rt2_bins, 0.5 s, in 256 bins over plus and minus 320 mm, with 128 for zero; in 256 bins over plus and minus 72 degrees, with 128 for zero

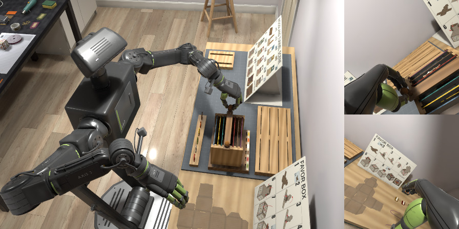R 374 -343 383, 0 0 -100, 100 0 0, 96, tips 15 -12 123, 21 106 124, 4 106 125, -13 107 122, -28 104 102. L 484 223 210, 1 1 -100, -100 -8 -1, 12, tips 15 -32 124, 24 -59 125, 6 -59 125, -10 -42 56, -22 -42 51. Base. Camera 602 -839 1332, -23 63 -74, 96 27 -7

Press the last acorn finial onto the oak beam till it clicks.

0 128 128 128 128 128 128 0 128 128 128 128 128 128 128 128 128 128 128 128 128 128 128 128 127 125 126 127 128 255 128 128 128 128 128 128 128 128 128 128 128 128 128 128 128 128 128 128
